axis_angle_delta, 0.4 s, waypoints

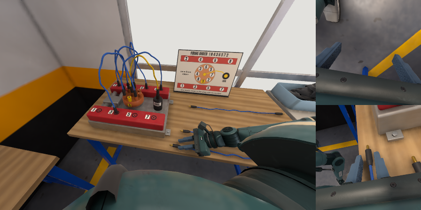R 297 -217 833, 41 71 -58, 87 -49 2, 25. L 54 376 425, -1 -2 -100, 1 100 -2, 110. Base. Head -20 43. Camera 108 -29 1319, 69 -25 -68, -34 -94 0

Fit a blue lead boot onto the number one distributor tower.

right position: 0.8 1.6 -1.8; rotation: 0.86 -0.23 0.45 0.6; gripper: 0.0
left position: 0.0 0.0 0.0
base: 0.0 0.0 0.0
